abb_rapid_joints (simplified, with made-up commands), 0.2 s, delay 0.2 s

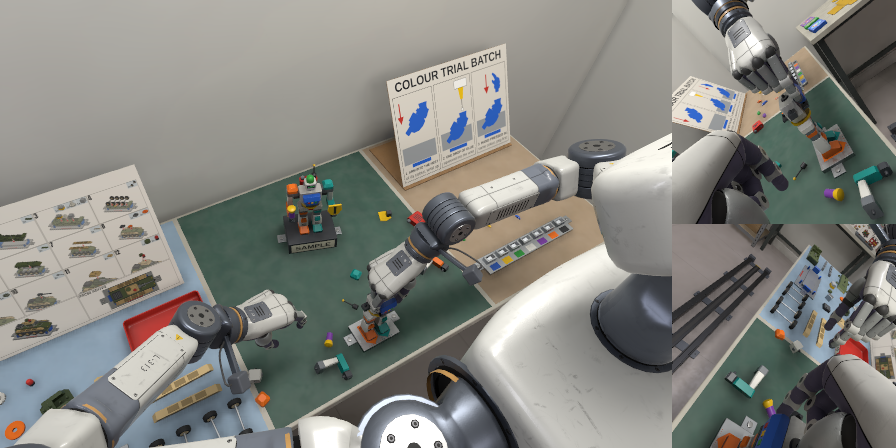R joints 61 38 -89 124 64 -51 -6, 343 2 156, 1 1 -100, 0 100 1, 22, tips 16 21 124, 16 70 126, 7 45 63, -10 43 56, -22 42 51. L joints 90 71 -127 115 -38 30 89, 382 203 151, 2 -26 -97, -9 96 -26, 27, tips 15 -18 124, 15 -76 125, 7 -44 74, -10 -40 66, -21 -39 59. Torso joints 803. Base. Camera 40 340 960, 51 -34 -79, -50 -87 5
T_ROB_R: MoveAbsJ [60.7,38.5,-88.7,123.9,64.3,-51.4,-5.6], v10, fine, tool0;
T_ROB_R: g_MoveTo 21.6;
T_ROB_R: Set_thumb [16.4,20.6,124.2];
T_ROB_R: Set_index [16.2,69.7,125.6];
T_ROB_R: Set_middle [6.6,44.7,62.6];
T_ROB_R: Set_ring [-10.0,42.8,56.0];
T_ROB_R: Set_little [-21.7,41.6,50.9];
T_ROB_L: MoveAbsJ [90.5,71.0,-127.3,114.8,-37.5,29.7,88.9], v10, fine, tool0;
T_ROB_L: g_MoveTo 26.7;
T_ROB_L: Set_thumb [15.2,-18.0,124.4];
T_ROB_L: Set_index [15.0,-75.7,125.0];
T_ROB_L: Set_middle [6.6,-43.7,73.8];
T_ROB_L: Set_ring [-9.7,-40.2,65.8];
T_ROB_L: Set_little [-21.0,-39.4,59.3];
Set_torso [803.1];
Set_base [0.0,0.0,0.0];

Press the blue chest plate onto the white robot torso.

T_ROB_R: MoveAbsJ [60.3,38.3,-88.8,123.5,63.4,-51.1,-5.8], v30, fine, tool0;
T_ROB_R: g_MoveTo 6.2;
T_ROB_R: Set_thumb [18.3,40.6,119.2];
T_ROB_R: Set_index [18.2,49.8,120.1];
T_ROB_R: Set_ring [-10.1,43.1,55.9];
T_ROB_R: Set_little [-21.1,40.7,51.6];
T_ROB_L: MoveAbsJ [90.8,71.1,-127.3,114.8,-37.6,29.8,89.2], v10, fine, tool0;
T_ROB_L: Set_thumb [15.2,-17.6,124.4];
T_ROB_L: Set_index [15.1,-76.4,125.1];
T_ROB_L: Set_middle [6.7,-44.0,73.1];
T_ROB_L: Set_little [-20.8,-39.4,59.3];
Set_base [-0.1,0.1,0.0];
